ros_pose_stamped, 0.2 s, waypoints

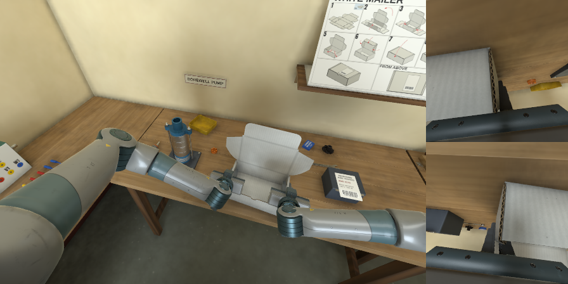R 604 -226 44, 83 -20 -53, 24 97 1, 9. L 656 -8 28, 81 -19 -56, 23 97 0, 9. Base. Camera 130 11 729, 70 10 -70, 15 -99 0
right_pose: {position: {x: 0.6035, y: -0.2262, z: 0.0445}, orientation: {x: 0.105, y: 0.867, z: -0.055, w: 0.484}}
right_gripper: {position: 0.0093}
left_pose: {position: {x: 0.6560, y: -0.0079, z: 0.0278}, orientation: {x: 0.103, y: 0.877, z: -0.055, w: 0.465}}
left_gripper: {position: 0.0091}
base: {forward: 0.0000, left: 0.0000, turn_left: 0.000}

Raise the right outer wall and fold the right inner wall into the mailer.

right_pose: {position: {x: 0.6062, y: -0.2246, z: 0.0459}, orientation: {x: 0.105, y: 0.869, z: -0.056, w: 0.479}}
right_gripper: {position: 0.0063}
left_pose: {position: {x: 0.6571, y: -0.0071, z: 0.0145}, orientation: {x: 0.097, y: 0.868, z: -0.056, w: 0.483}}
left_gripper: {position: 0.0064}
base: {forward: 0.0001, left: 0.0002, turn_left: 0.001}
